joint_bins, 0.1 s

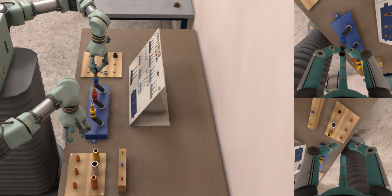R joints 112 63 -100 114 -116 117 11, 423 -337 259, 0 0 -100, -100 0 0, 34, tips 0 -26 147, 22 13 146, -22 13 146. L joints 87 33 -80 101 -118 113 32, 470 106 195, -12 -16 -98, 99 -1 -12, 14, tips 0 13 146, 13 -8 146, -14 -8 146. Torso joints 336. Base. Camera 627 -1221 1375, 5 69 -72, 100 -3 3

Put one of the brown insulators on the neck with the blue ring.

128 128 128 128 128 128 128 62 128 128 128 128 128 128 128 128 128 130 126 126 128 127 130 129 0 128 128 128 128 128 128 128 128 128 128 128 128 128
